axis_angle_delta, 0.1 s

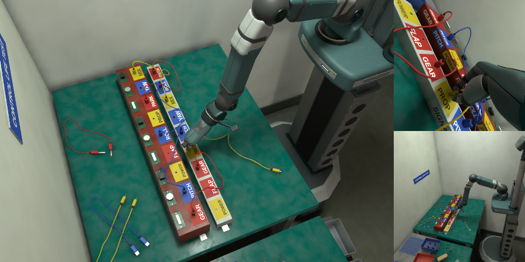R 637 74 66, 25 -16 -95, 91 36 18, 1, tips 11 32 124, 17 52 126, 6 45 63. Base. Camera 879 729 1226, -21 -51 -83, -92 38 0

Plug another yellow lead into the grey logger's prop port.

position: 0.0 0.0 -0.1; rotation: 0.71 0.25 -0.66 0.4; gripper: 0.0; thumb: 0.5 1.3 -0.3; index: 0.2 -1.2 -0.4; middle: 0.0 0.0 0.1
base: 0.0 0.0 0.0
